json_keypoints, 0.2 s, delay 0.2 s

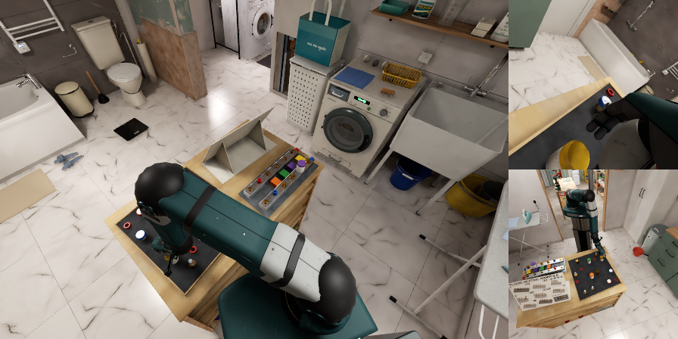R 400 379 93, 0 0 -100, 69 72 1, 56, tips 15 12 125, 24 82 125, 7 82 125. Base. Head -18 52. Camera 12 150 1001, 59 -19 -79, -31 -95 0
{"arm": {"points": [399.9, 378.1, 212.6, 374.3, 351.3, 92.3, 426.5, 405.9, 92.8], "thumb": [15.1, 11.6, 124.6], "index": [24.0, 82.2, 125.1], "middle": [6.6, 82.0, 125.2]}, "base": [0.0, 0.0, 0.000], "head": [-0.317, 0.904]}

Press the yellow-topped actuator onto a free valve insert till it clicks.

{"arm": {"points": [399.4, 379.5, 182.9, 373.7, 352.6, 62.7, 426.2, 407.6, 63.2]}}
